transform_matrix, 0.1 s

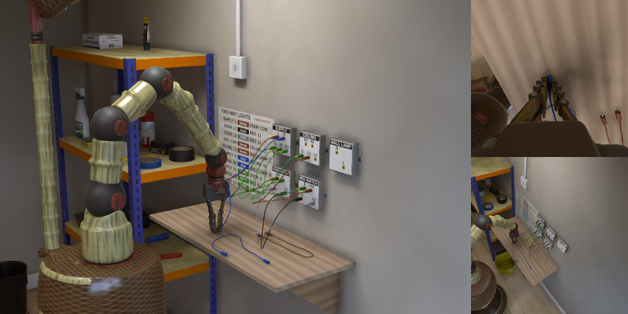R 555 -41 21, 2 2 -100, 80 -60 0, 10. Base. Camera -1266 -1382 854, 80 55 -24, 57 -82 0
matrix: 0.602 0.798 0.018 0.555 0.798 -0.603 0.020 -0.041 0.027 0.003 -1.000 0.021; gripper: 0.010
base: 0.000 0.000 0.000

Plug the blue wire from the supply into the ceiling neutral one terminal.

matrix: 0.602 0.798 0.023 0.547 0.798 -0.602 0.019 -0.035 0.028 0.007 -1.000 0.045; gripper: 0.000
